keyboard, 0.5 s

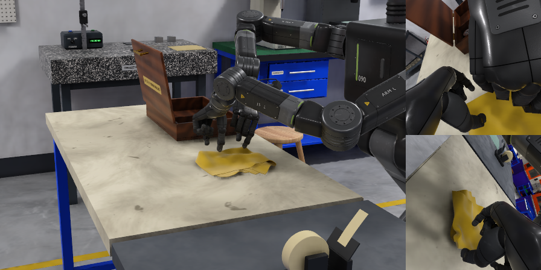R 115 484 1583, -27 96 -6, 20 0 -98, 32, tips 15 14 124, 15 79 125, 6 44 74, -10 40 66, -21 40 59. L 30 485 1551, 0 100 0, 52 0 -85, 32, tips 15 -14 124, 15 -79 126, 6 -44 74, -10 -40 66, -22 -39 59. Base. Camera 535, 0 28 96, 100 0 0

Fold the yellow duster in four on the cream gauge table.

R> r5 L> r6 x1 little 1 0 1
